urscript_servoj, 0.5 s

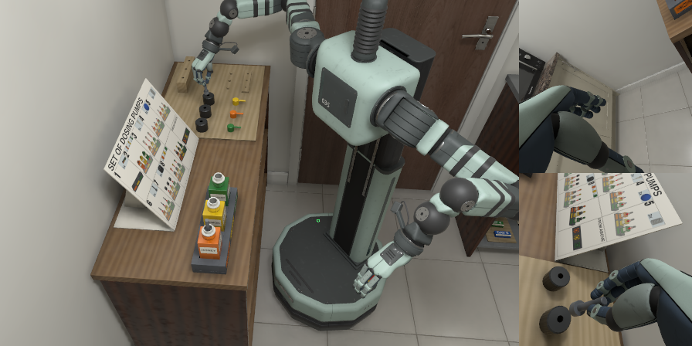R joints 84 123 95 113 52 -15 -104, 285 -520 165, 0 2 -100, 98 18 1, 3, tips 13 30 104, 20 47 105, 5 45 105, -8 34 54. L joints 128 112 76 132 80 7 -74, 340 418 193, 1 0 -100, -100 6 -1, 81, tips 13 10 103, 18 -89 104, 3 -89 105, -11 -90 102. Torso joints 775. Base. Camera 831 685 1067, -38 -57 -73, -84 55 0
servoj([1.4606, 2.1410, 1.6528, 1.9673, 0.9118, -0.2693, -1.8145]) # right
rq_move(245) # right
set_thumb([0.013, 0.030, 0.104]) # right
set_index([0.020, 0.047, 0.105]) # right
set_middle([0.005, 0.045, 0.105]) # right
set_ring([-0.008, 0.034, 0.054]) # right
servoj([2.2360, 1.9614, 1.3336, 2.3068, 1.3924, 0.1230, -1.2877]) # left
rq_move(0) # left
set_thumb([0.013, 0.010, 0.103]) # left
set_index([0.018, -0.089, 0.104]) # left
set_middle([0.003, -0.089, 0.105]) # left
set_ring([-0.011, -0.090, 0.102]) # left
set_torso([0.775])
set_base([0.000, 0.000, 0.0000])

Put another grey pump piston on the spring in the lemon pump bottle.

servoj([1.4875, 1.9336, 1.7735, 2.1576, 0.9980, -0.2304, -1.6565]) # right
rq_move(255) # right
set_thumb([0.013, 0.032, 0.104]) # right
set_index([0.019, 0.045, 0.105]) # right
set_middle([0.006, 0.045, 0.105]) # right
set_ring([-0.008, 0.035, 0.050]) # right
set_base([0.000, 0.000, 0.0002])
